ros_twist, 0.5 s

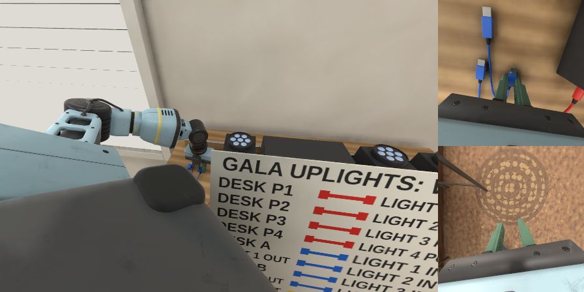R 327 -614 197, 29 -15 -95, -47 -88 -1, 30. L 406 521 13, 4 3 -100, 59 -81 0, 14. Base. Head 52 40. Camera 148 67 579, 47 60 -64, 79 -62 0

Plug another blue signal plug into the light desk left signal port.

right_twist: {linear: {x: 0.000, y: 0.000, z: 0.000}, angular: {x: 0.00, y: 0.00, z: 0.00}}
right_gripper: {position: 0.030}
left_twist: {linear: {x: 0.014, y: -0.068, z: 0.118}, angular: {x: 0.00, y: 0.00, z: 0.13}}
left_gripper: {position: 0.000}
cmd_vel: {linear: {x: 0.000, y: 0.000}, angular: {z: 0.000}}
head: {pan: 0.00, tilt: 0.00}
